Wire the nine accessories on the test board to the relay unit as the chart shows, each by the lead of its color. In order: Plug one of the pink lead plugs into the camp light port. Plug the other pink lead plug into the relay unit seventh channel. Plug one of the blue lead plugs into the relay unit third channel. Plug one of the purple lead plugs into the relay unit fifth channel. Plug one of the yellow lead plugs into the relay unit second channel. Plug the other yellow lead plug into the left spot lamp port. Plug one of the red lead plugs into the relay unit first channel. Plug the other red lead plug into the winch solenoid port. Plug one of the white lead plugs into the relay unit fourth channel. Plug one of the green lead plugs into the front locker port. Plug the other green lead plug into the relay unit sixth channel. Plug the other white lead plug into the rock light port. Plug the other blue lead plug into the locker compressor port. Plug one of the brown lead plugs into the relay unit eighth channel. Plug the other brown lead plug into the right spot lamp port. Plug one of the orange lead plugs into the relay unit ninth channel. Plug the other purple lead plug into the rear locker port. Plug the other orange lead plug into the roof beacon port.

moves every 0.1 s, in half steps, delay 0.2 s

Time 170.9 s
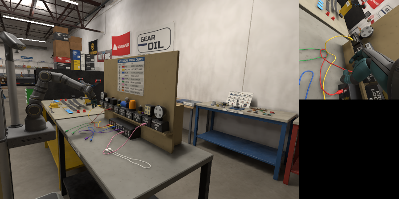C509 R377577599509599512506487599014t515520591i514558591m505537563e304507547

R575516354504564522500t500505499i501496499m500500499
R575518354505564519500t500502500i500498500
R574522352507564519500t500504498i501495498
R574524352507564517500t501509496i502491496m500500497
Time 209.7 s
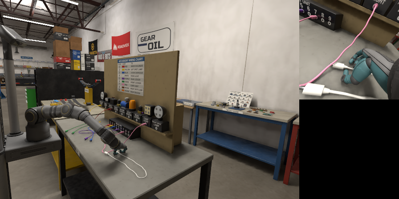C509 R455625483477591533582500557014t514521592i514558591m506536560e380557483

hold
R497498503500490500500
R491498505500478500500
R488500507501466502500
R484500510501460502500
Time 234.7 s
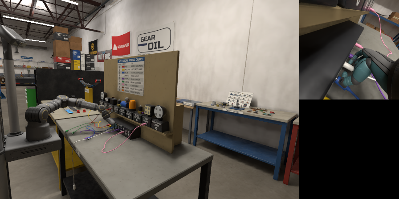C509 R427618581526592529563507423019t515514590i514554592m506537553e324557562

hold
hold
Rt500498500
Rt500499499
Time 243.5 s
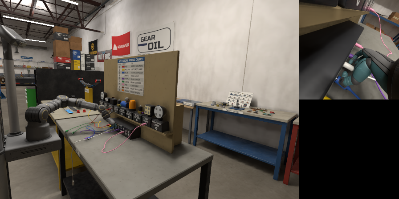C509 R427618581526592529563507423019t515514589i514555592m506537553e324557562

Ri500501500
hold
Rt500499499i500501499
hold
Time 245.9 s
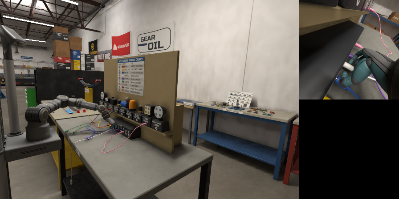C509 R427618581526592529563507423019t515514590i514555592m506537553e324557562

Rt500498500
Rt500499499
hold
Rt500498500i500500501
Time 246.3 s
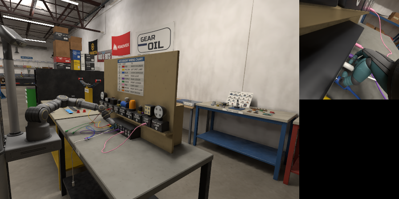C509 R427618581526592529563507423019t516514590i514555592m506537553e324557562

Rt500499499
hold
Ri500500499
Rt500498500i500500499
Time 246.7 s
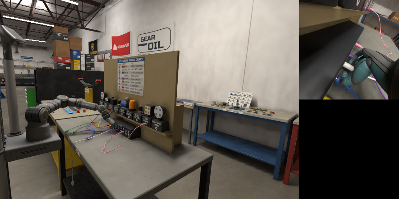C509 R427618581526592529563507423019t516514590i514555592m506537553e324557562

hold
hold
Rt499498500
Rt500499499
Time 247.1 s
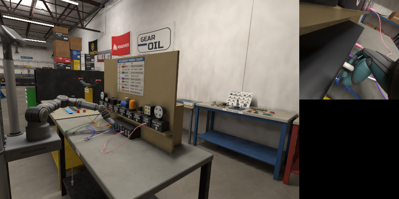C509 R427618581526592529563507423019t516514590i515554592m506537553e324557562

hold
hold
hold
Ri500501500
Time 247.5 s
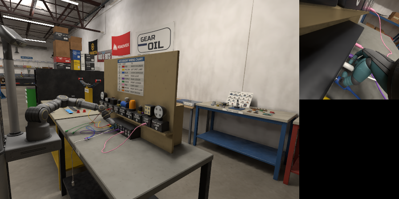C509 R427618581526592529563507423019t516514590i515554591m506537553e324557562

hold
Rt499498500
Rt500499500i500501501
hold
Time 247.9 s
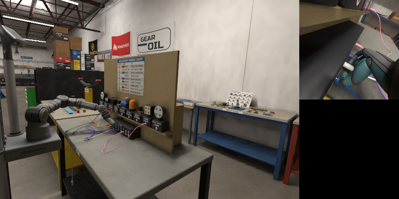C509 R427618581526592529563507423019t516514590i515554591m506537553e324557562

Rt499498500
Rt499499499
hold
hold
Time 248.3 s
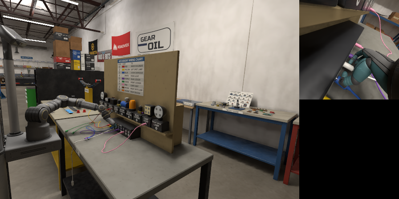C509 R427618581526592529563507423019t516514590i515554592m506537553e324557562

hold
Rt499498500
Rt499499499i499501500
hold
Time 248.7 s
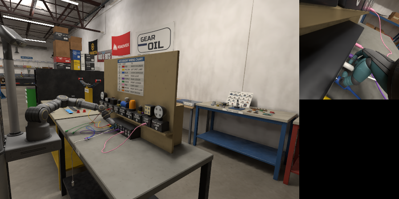C509 R427618581526592529563507423019t515514590i515555592m506537553e324557562

Rt500498500
Rt500499500
Rt500498500
hold
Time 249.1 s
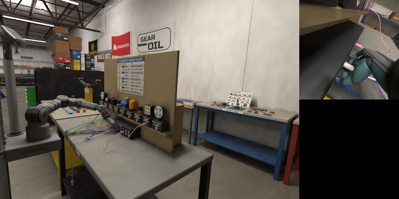C509 R427618581526592529563507423019t515514589i514555592m506537553e324557562

hold
Ri500501500
Rt500499499
hold
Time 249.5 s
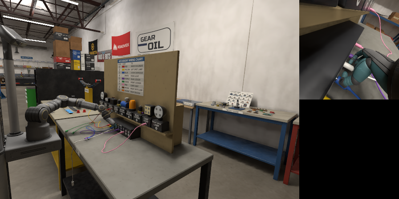C509 R427618581526592529563507423019t515514590i514555592m506537553e324557562

hold
hold
Rt500498500
hold
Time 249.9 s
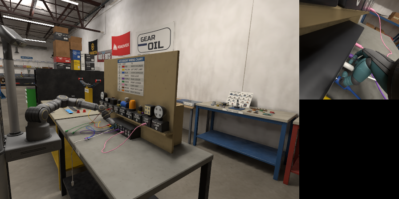C509 R427618581526592529563507423019t515514589i515555592m506537553e324557562

hold
hold
Ri499501500
Rt500499499
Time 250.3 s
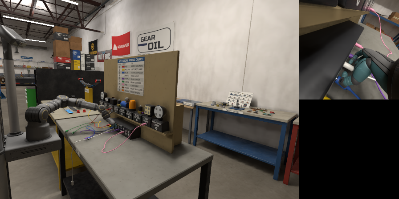C509 R427618581526592529563507423019t515514590i515554592m506537553e324557562

Rt500498500
Rt500499499
Rt500498500
Rt500499499
hold
Rt500498500
Rt500499499
hold
Rt500498500
Rt500499500
Rt500498500i499501501
hold
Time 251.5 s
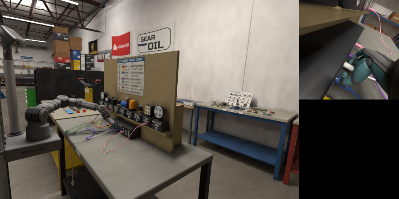C509 R427618581526592529564507423019t515514590i515555591m506537553e324557562

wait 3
Rt500499499
hold
Rt500498500
Rt500499500
Ri500500499
Rt500498500
Rt500499499
hold
hold
Rt500498500
Rt500499500
Ri500501501
Rt499498500i499501501
Rt499499500i499503501m500500502
R497490495t498500501i500500499m500499509e490500501
R489468489t498508499i501494496m500499506e481486499
R477438477t499515497i502488493m500500502e464466495
R467408469t500516496i502488494m500500497
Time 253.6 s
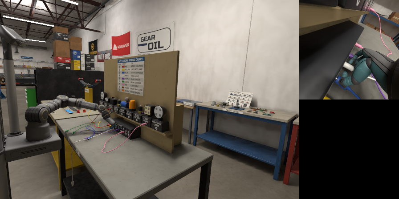C509 R427618581526592529563507423019t515514590i514555592m506537555e324557562

R459392461t500500501i498509503m500500502
R451384457m499501503
R454390459t500493503i498513505
R459404463m500500503
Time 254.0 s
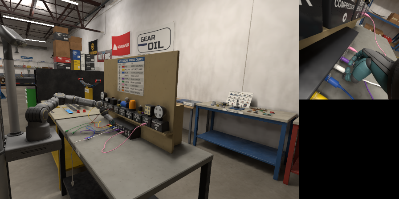C509 R423608577526592529564506423001t514527588i516546587m506536557e318551561

R470432473
R483460484
hold
hold
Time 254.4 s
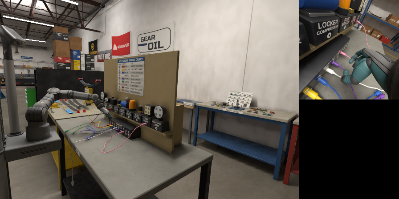C509 R416593572526592529564506423014t514521591i514558591m505537562e310542557

hold
hold
hold
hold
R503500497
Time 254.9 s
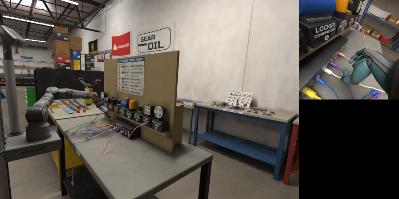C509 R415590571526592529563506423014t514520591i514558592m506536562e309540556

hold
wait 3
Re504484493
R501500498e512456476
Re521430461
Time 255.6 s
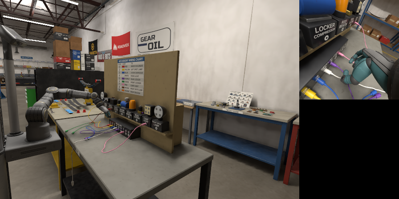C509 R416590571526592529563506423014t514520591i514558592m506536562e309540556

Re530418449
Re536418443
Re542424441
Re546430438
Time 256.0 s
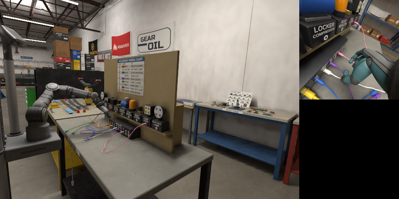C509 R416591570526592528563506423014t514520591i514558592m506536562e312533552

Re550438439
Re552446439
Re554454438
Re554460440
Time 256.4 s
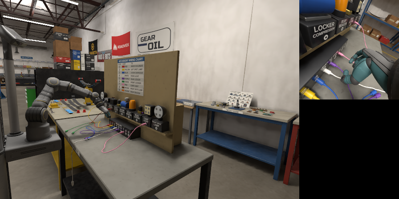C509 R416591570526592529563506423014t514520591i514558592m506536562e318522543

Re555468442
Re553474444
Re552480447
Re549484452
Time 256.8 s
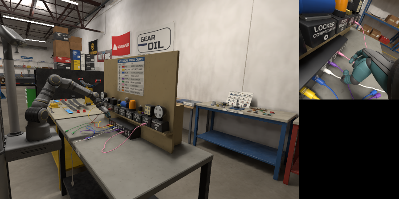C509 R416591570526592528563506423014t514520591i514558592m506536562e326515534

Re548488454
Re540492462
hold
hold
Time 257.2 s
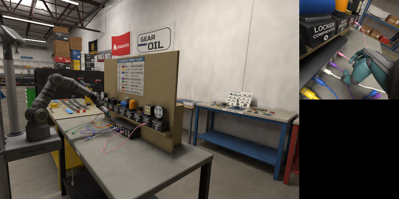C509 R416590570526592529563506423014t514520591i514558592m506536562e334513527

hold
hold
R502500499
hold
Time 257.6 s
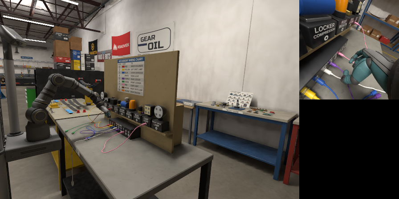C509 R416590571526592529564506423014t514520591i514558592m506536562e337512524

R498500499498498501500
R470500498493492506500
R435502499486482510500
R398504498477472516500
R371506499472464520500
R357510499466460521500
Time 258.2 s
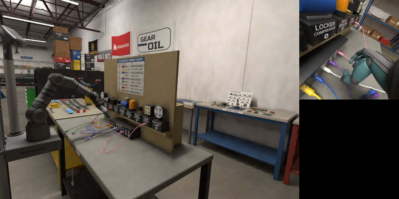C509 R413590570523593527566505425014t514520591i514558592m506536562e336511523

R349512499464458522500
R346516498464458522500
R344518498464458522500
R344522498462458521500
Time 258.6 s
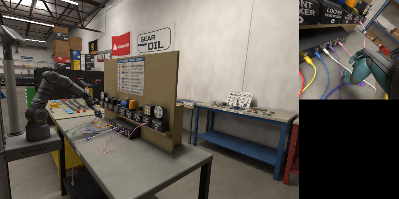C509 R392592570510598516578502438014t514520591i514558592m506536562e329508518

R345526500461458519500
R347530500461458517500
R347534500460458515500
R347540500460458513500
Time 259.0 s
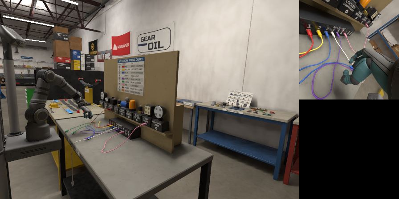C509 R369595569499600498590500456014t514520591i514558592m506536562e324506516

R347544500459460511500
R351550499461460508500
R361556498463462508500
R390562498471470508500
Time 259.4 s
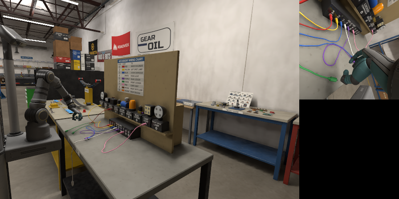C509 R346600568496597478597499477014t514520591i514558592m506536562e321507519

R425564497481480505500
R460548498
R483530498
R494512500499498502500
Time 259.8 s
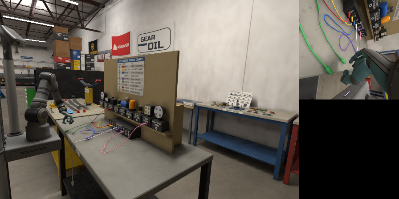C509 R328609567498592461600499494014t514520591i514558592m506536562e318511529

hold
hold
hold
R502520501500498500500
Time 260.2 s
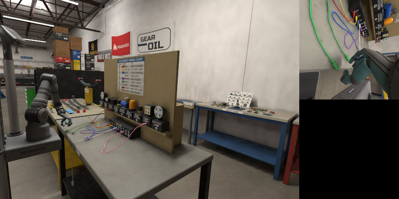C509 R325613567499591459600500496014t514520591i514558592m506536562e318513532

R503542503500496500500
R503556505
R503556505
R503550503
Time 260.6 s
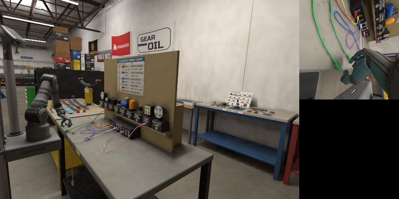C509 R325617567499591459600500497014t514520591i514558592m506536562e318515535

R502542499
R502530499
hold
hold
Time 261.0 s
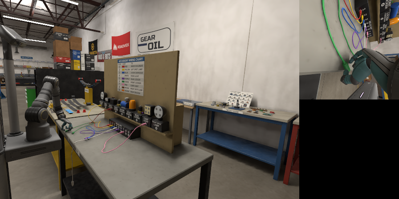C509 R325624568499591459600500498014t514520591i514558592m506536562e317519540

Rt500503500i500497500
Rt500505500i500495500
hold
Rt501503500i501495500
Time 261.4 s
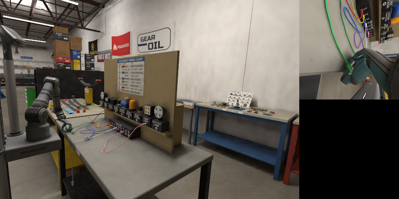C509 R325625568499591459600500498011t514522591i514556592m506536562e317519540

Ri501495500
Rt501501500i501495500
Rt500502500i500495500
Rt500500499i500499499
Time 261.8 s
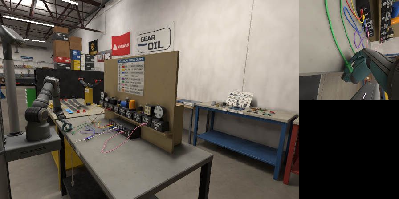C509 R325625568499591459600500498006t515525591i515551592m506536562e317519540

Rt500504497i501496497m500500498
Rt501509495i502492495m500500497
Rt501506497i501494497
Rt500504499i500496499m500500497
Rm500500497
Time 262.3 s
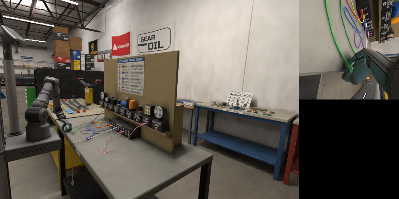C509 R325625568499591459600500498004t515526589i516549591m506536561e317519540

Rt500503499
Rm500500497
hold
hold
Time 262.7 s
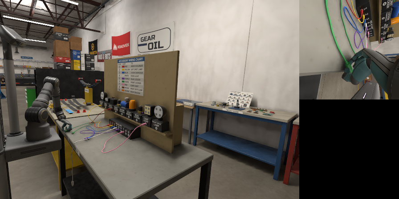C509 R325625568499591459600500498004t514526590i515549591m506537557e317519540

R504478501500498500500t501505499i501495498m500500498
R509456504
R528438513499496502500
R550430526497496503500i501495498m500501499
R577424541495494505500
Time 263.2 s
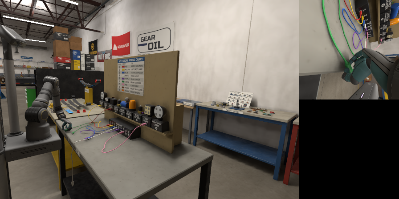C509 R326622568500591459600500498004t515526590i515549591m506537554e317518539

R597420553493492506500
R609416558493490506500
R614414561493488506500
R616412562493488506500
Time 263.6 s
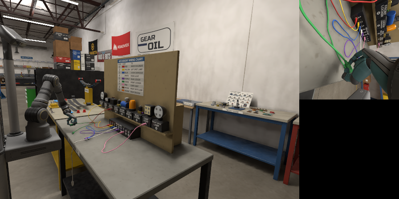C509 R336611574498590457600502501004t515526591i516549592m506537553e320515534

R616412562493488506500t501506497i501494497m500500499
R617414564493488506500
R618414562491486506500
R616416556492474508500
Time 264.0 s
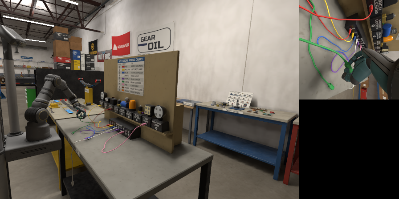C509 R352598584498588453600506507004t515526590i516549592m506538553e325514533

R611420545492462508500t501507497i501493496
R592434527494450510500t500508497i501492496
R572450512497440511500t501509496i502491495
R554464500497434513500t501510496i502490495
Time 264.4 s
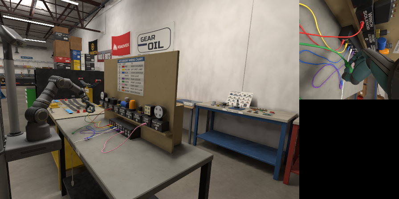C509 R369586593500586449597511520004t515527590i515549591m506537552e330517535

R543472491497432513500t501511495i502489494
R538476486497432513500
R535478484499432513500
R533480485499432513500t502511495
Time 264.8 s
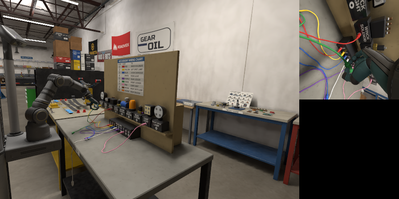C509 R378580593511586449585518549003t514527590i516548591m506537552e332514530

R533480485499430513500
R533480485499430513500
R535482484499430513500
R533486485503432512500
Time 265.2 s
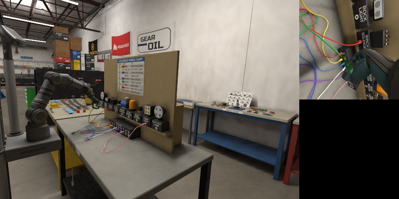C509 R383577592522586455561524575003t515527590i515548591m506537552e332509522

R531490485506432509500
R530496488512432507500
R529502486516432504500
R528508488521432503500
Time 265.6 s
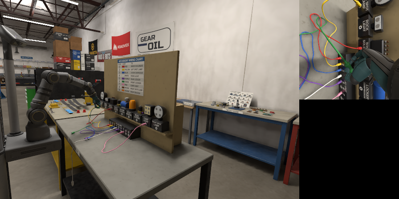C509 R388575590531588465530526592003t515527590i515548591m506537552e332507515

R530512488523434502500
R530512488525434500500
R530512490525434500500e542508470
R531514492525434502500
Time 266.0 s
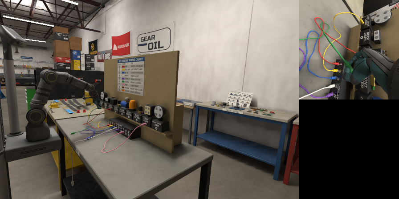C509 R392577589538592486496517599003t515527590i515548591m506537552e333506510

R536514495526434503500
R542518501527436507500
R546522508525438510500
R545526513522446513500
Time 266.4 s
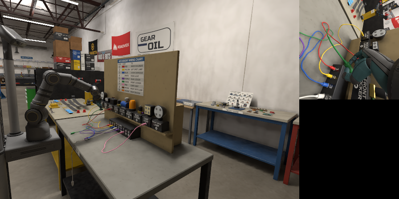C509 R396579589537592510464505593003t515527590i515548591m506537552e340508506

R541526514516456512500
R527520509511470510500
R516512506
hold
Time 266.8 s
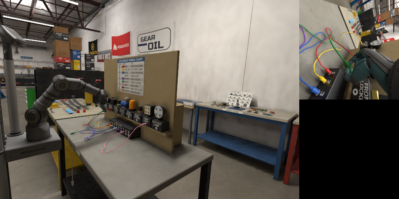C509 R402583591526592529440492580003t515527590i515548591m506537552e355516504

Rt500507498i501492496
Rt500504499i501495497
hold
hold
